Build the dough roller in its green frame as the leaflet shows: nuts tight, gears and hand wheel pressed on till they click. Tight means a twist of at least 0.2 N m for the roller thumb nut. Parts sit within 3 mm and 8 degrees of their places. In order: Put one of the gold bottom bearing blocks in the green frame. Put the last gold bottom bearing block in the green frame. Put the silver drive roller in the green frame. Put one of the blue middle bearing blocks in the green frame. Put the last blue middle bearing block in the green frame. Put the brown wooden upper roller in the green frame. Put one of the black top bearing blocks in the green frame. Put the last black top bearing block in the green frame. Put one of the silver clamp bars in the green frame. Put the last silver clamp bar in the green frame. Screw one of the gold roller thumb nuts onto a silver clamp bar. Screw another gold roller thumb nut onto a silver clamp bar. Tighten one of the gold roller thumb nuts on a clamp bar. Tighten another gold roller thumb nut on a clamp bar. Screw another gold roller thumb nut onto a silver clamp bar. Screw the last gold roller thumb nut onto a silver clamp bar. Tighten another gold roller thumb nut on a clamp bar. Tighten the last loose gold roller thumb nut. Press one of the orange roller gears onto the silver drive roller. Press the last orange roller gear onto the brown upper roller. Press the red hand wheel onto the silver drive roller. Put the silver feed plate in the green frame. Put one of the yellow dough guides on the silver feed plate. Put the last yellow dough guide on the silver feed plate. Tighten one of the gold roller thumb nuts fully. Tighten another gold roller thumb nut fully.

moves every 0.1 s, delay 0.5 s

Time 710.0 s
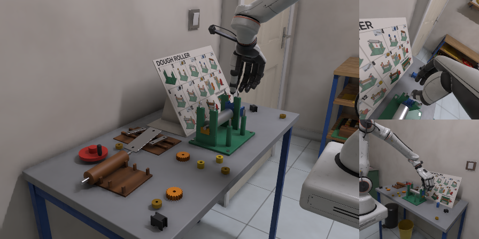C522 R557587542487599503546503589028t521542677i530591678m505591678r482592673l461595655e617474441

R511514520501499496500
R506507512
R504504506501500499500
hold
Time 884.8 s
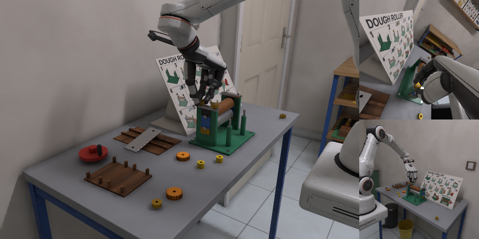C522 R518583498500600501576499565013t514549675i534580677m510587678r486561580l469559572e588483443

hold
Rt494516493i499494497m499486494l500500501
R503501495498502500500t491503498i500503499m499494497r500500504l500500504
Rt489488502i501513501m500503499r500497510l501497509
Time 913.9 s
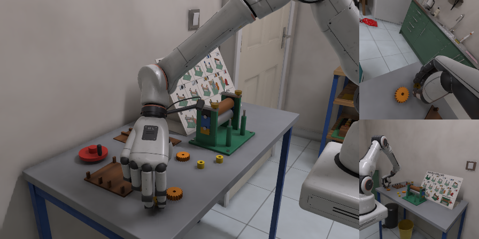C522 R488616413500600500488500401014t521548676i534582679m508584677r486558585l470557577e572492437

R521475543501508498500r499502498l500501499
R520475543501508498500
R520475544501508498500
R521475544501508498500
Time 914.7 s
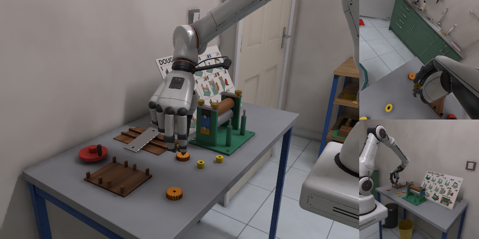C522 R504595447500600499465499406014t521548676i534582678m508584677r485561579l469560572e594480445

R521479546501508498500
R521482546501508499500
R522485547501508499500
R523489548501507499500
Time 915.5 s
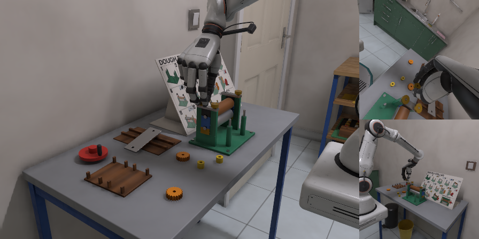C522 R523576486501600499443500418014t521548676i534582678m508584677r485561579l469560572e607477450

R523498549502507499500
R522498547502507500500
R520500543502507500500
R514505528
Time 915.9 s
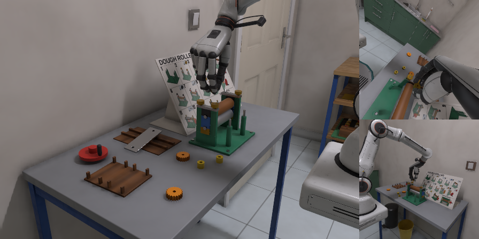C522 R532573507501600499434500425014t521548676i534582678m508584677r485561579l469560572e608479456

R507509513501502499500
R502508505
R501504502
hold
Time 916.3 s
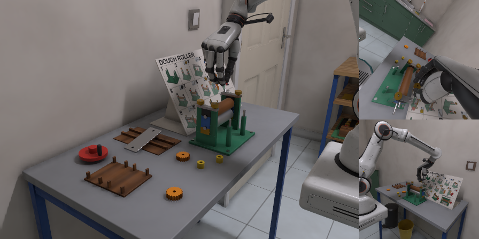C522 R542573527501600501426501433014t521548676i534582678m508584677r485561579l469560572e609482465

hold
hold
hold
hold
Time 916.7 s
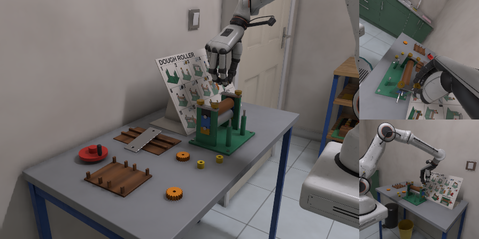C522 R544576531502600501425502434014t521548676i534582678m508584677r485561579l469560572e608483468

R500500498
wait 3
R501501500499500501500
R502503500498500501500
R502504500
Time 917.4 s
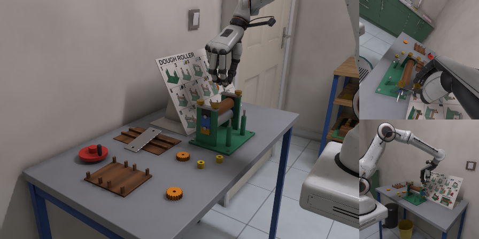C522 R544577531502600501425502434014t521548676i534582678m508584677r485561579l469560572e608483467

R501505500
R501506500i497489496m500492497
R501507499
R501504499
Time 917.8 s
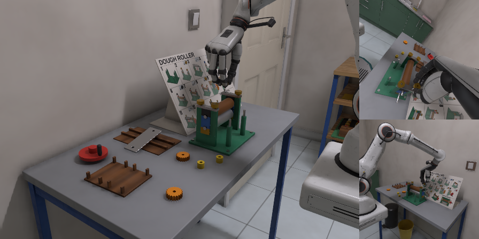C522 R544577531501600500425501434014t521548676i534582678m508584677r485561579l469560572e608483468

hold
hold
R501502499
R501504499500502500500
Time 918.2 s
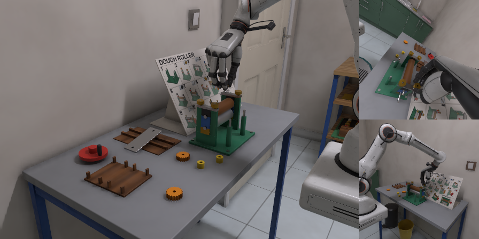C522 R544580531501600499425500434014t521548676i533582678m508584678r485561579l469560572e608484469

R501503499500510500500t502515496i498491497m500494498
R500500499500520501500t502514496
R500499498501530501500t502513496i499492497m500495498
R501499498501537501500t502512497
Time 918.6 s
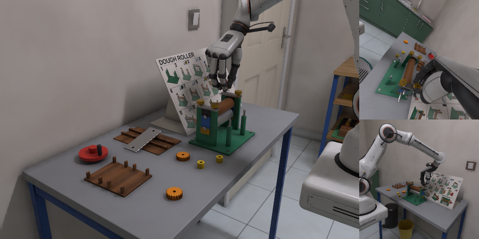C522 R544581531501600500425500434014t521547676i533582678m509584678r485561579l469560572e608484469

R501499498501540501500i499493498m500496499
R501498498502539501500t502512497
R500498498502533501500
R500499498502525501500t502508498i499495499m500497499
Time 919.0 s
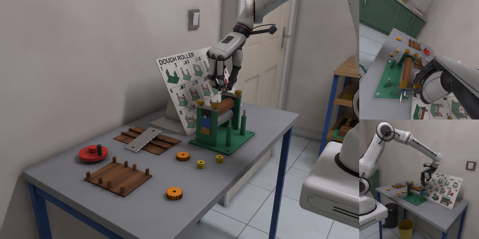C522 R544582531501600499410500457015t521547676i533582678m509584678r485561579l469560572e611480464

R500499498501515501500t501503499i500498499m500499499
R499499497501506500500t501500500i500501500m500500499
R492498494501503500500t501499500m500501500
R483498491501504500500t501499500i500502500m500501500
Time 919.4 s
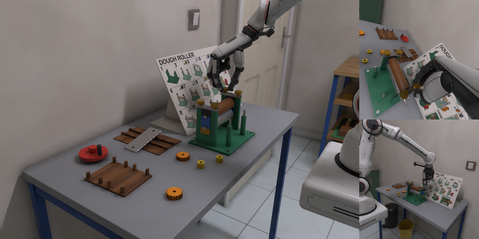C522 R544582531501600499400501507015t520547676i534582678m509584678r485561579l469560572e617476452

R477499494500505500500t501500499i500503500m500502500
R476500501500506500500t501501499i500507500m500506500r500499501l500499501
R481501511501506501500t500502498i500508500m500506500r500500505l501497504
R489501518501506501500r500498505l501497508
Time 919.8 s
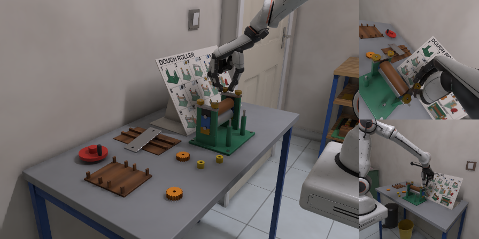C522 R543582531500600500404500527020t519543677i534582678m509585678r485561579l469560572e620474444

R501500521501506501500r500498509l501499505
R510499521501506501500t494500500r500498507l501500503
R519499514501506500500t492497501r500499507l501500502
R523499504501506500500t491493502r500500503l500500502
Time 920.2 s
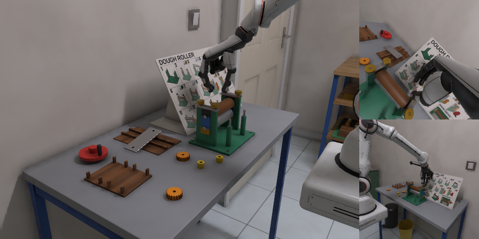C522 R533582531500600500406501535030t524538677i534589678m509591678r486560581l469558574e617475445

R521498493501506500500t494488503r500500503l500500502
R515498485500507500500t498487503l500500502
R505499481500507500500t502489502l501500502
R496499482500507499500t505493501l501500502
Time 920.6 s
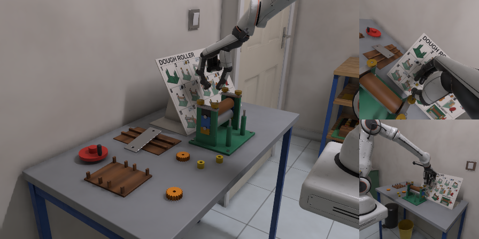C522 R536582539500600499410500545022t523549674i534592678m509592678r486557591l469557580e616475448

R488500488500506499500t505498500l501499502
R484501495500506500500t504501500
R484502504500506500500t503505500
R486501512500507500500t502507499
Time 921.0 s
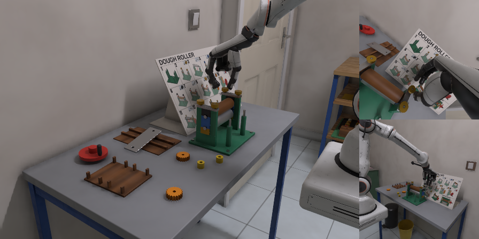C522 R542582534499600500416499554035t515535677i534592678m509592678r486557594l469556583e621474440

R494501519500507500500t500508499
R503500521501506500500t498508499
R515499517501506500500t494507499
R522498511501506500500t489504499
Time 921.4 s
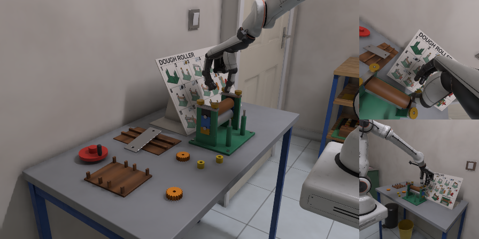C522 R536582532500600500421500562038t522532678i534592678m509592678r486557594l470556584e620474440

R524497500501506500500t489497500
R521498490501506500500t492492501
R513498483500506499500t496488502
R503499480500506499500t500487503
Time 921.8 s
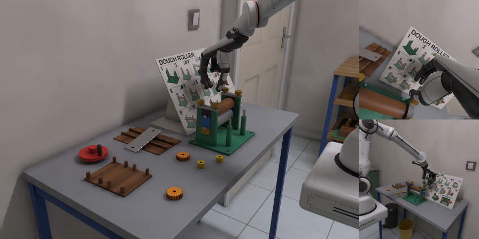C522 R535583539500600499429500570025t529545676i534592678m509592678r486557594l470556584e617474444

R493501483500506499500t503489502
R487502488500507499500t505492502
R484504497499507499500t507498501
R485503506500506500500t505501500
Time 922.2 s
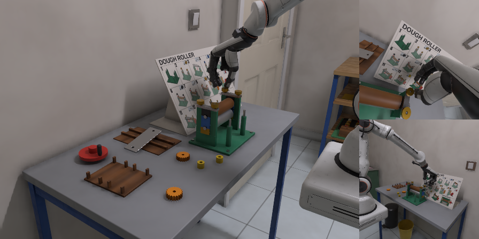C522 R543581538499600500436499577025t515545675i534592678m509592678r486557594l470556584e622473438

R490502515500506500500t504504500
R498501519500507500500t502506499
R508500519500507500500t499507499
R517498515501506501500t496506499
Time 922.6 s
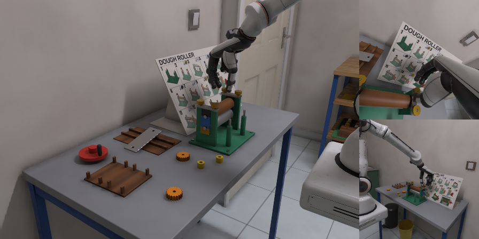C522 R538582533500600500444500583038t519532678i534592678m509592678r486557594l470556584e621473437

R523498506501506500500t491507499
R526497497501506499500t484505499
R521496488500505499500t482495500
R512499480500505499500t487488502
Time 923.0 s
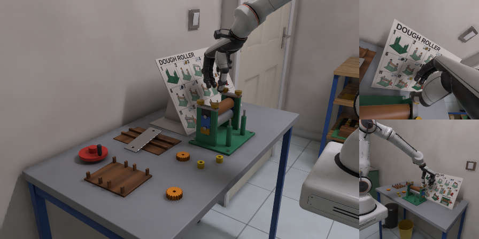C522 R536583540500600499453501588037t531534678i534592678m509592678r486557594l470556584e617474442

R500502479500506499500t492485503
R493502482499506499500t497487502
R495502487t501493501
R499502492t504498501
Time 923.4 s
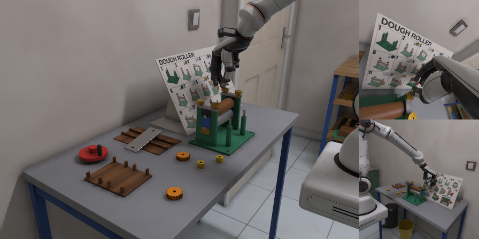C522 R544581540499600501463499593019t522552674i534592678m509592678r486557594l470556584e621473438

R502501494500500500500t506504500
R502500496t505506500
Rt504505500
hold
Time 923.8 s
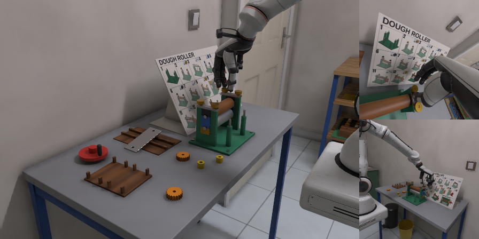C522 R543581533500600500470500595035t514536676i534592678m509592678r486557594l470556584e623473435

hold
hold
R501500499500493500500t500501500i499499500m500499500
R501500499500486500500
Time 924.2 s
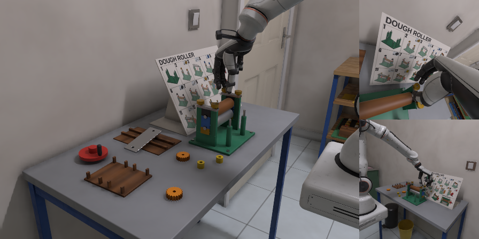C522 R543582531500600501470499595030t520540677i534592678m509592678r486557594l470556584e623473434

R501499500500484500500
R501499500500483500500
R501499500500483501500
R501499500500484501500
R501499500500484501500
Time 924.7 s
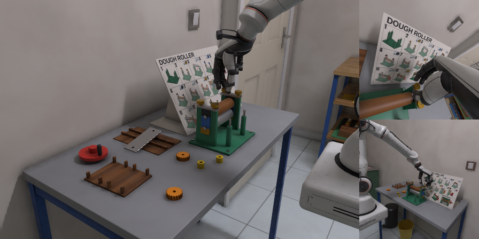C522 R543582531501600500463500593029t521541677i534591678m509592678r486557594l470556584e624473434

R501499500499484500500
R501499501499484500500
R500499500500482501500
R500499500500480501500
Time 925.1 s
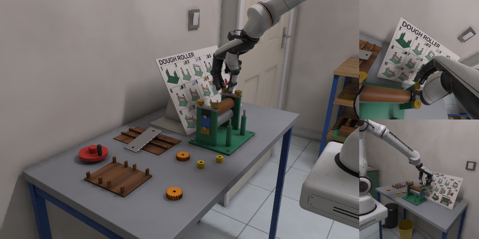C522 R544582531501600501441500581028t521542677i533591678m509591678r486557594l470556584e624473434

R500500500499478501500
R500500500499475501500
R501500500500472501500
R501500500500467500500
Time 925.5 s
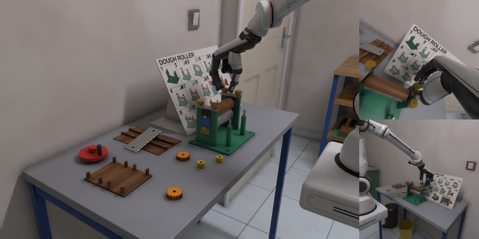C522 R544582531501600500423501564028t521542677i533591678m509591678r486557594l470556584e623473436

R501500501499462500500
R500500501498456500500
R501501500498452499500
R501502500499450499500
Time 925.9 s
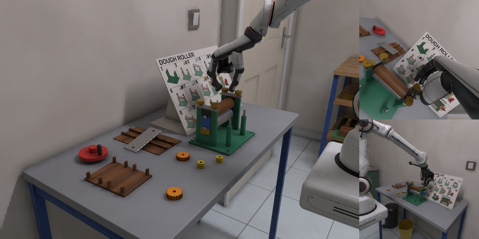C522 R543582531500600501406500533028t521542677i533591678m509591678r486557594l470556584e620474443

R501501500498450499500t500502500i500498500m500498500
R501501500498458498500t500506500i500495500m500495500
R500501500498467498500i500494500m500495500
R500500499498480498500t500500499i500494500m500495500
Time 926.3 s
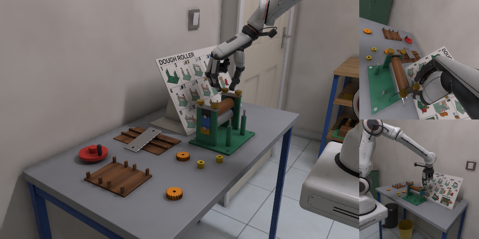C522 R543582531499600502404500473028t521542677i533591678m509591678r486557594l470556584e613479460

Rt500506498i500499499m500499499r500500499
R501500499499501498500t501514496i499496498m500496498r500500496l500501497
R501500499500503499500t502523493i499493497m500493496l501500496
R501499498500512499500t503527491i498489496m499491495r500500496l501501496
